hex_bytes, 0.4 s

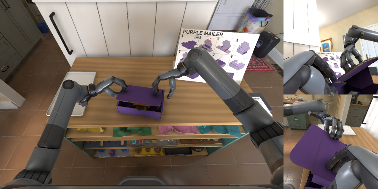R 99 491 377, -15 88 -44, -91 5 40, 45, tips 17 16 124, 26 76 125, 6 78 124, -15 77 121. L -85 498 402, 84 55 -4, -46 67 -58, 7, tips 15 -29 123, 24 -52 123, 6 -54 123, -14 -57 120. Base. Head 0 53. Camera 1465, 0 80 61, 100 0 0

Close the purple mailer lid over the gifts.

80080080080A7FA8038928008008008008008008008008008008008007DB8427B67B67F77E0B398168AB7FB81672780E80073D80E7F177080C800800800800800
